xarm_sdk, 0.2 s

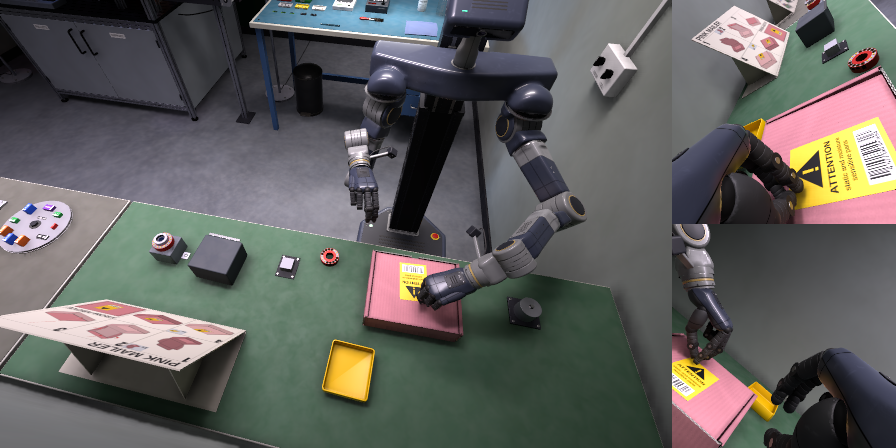R 454 -191 1013, 62 18 -77, 73 22 64, 22, tips 15 28 124, 24 65 125, 6 66 125, -10 41 66, -21 39 60. L 624 -10 930, 7 -18 -98, -37 91 -19, 0, tips 14 -42 121, 26 -51 126, 5 -51 126, -10 -42 59, -21 -41 54. Base. Camera 991 -183 1699, -58 -11 -81, -20 98 1
right.set_servo_cartesian([454.4, -191.1, 1013.1, 139.9, 0.3, 106.4])
right.set_gripper_position(197)
right.move_thumb(15.0, 28.2, 124.1)
right.move_index(23.6, 65.2, 125.2)
right.move_middle(5.9, 65.6, 125.3)
right.move_ring(-9.8, 40.5, 65.9)
right.move_little(-21.5, 38.9, 59.6)
left.set_servo_cartesian([624.0, -9.8, 930.1, -168.9, -0.2, -157.8])
left.set_gripper_position(0)
left.move_thumb(14.3, -41.9, 120.7)
left.move_index(25.5, -50.7, 125.9)
left.move_middle(4.7, -50.9, 125.6)
left.move_ring(-10.1, -41.8, 59.3)
left.move_little(-21.4, -40.8, 53.9)
base.move(0.0, 0.0, 0.0)

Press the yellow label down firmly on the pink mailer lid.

right.set_servo_cartesian([454.2, -191.2, 1013.3, 139.9, 0.3, 106.4])
right.set_gripper_position(198)
right.move_thumb(14.3, 27.7, 124.0)
right.move_index(23.6, 65.4, 125.2)
right.move_middle(5.7, 65.7, 124.8)
right.move_ring(-9.9, 40.6, 66.0)
right.move_little(-21.3, 38.9, 59.6)
left.set_servo_cartesian([609.4, -9.9, 933.3, -169.0, -0.3, -157.9])
left.move_thumb(17.3, -63.9, 111.7)
left.move_index(21.5, -38.7, 120.8)
left.move_middle(4.7, -38.9, 118.6)
left.move_ring(-10.1, -40.8, 59.3)
left.move_little(-21.4, -39.8, 53.9)
base.move(0.0, -0.1, 0.0)
